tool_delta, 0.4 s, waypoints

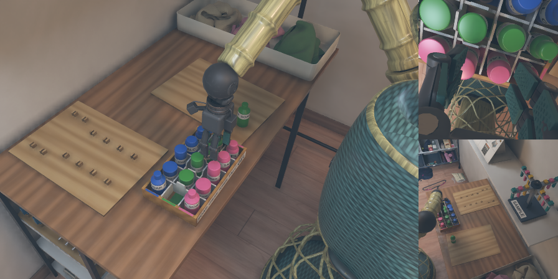R 45 784 695, 0 100 -1, 52 1 85, 60. Camera 1726, 2 74 67, 100 -3 0

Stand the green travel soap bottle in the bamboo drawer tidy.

R519650504499500500500
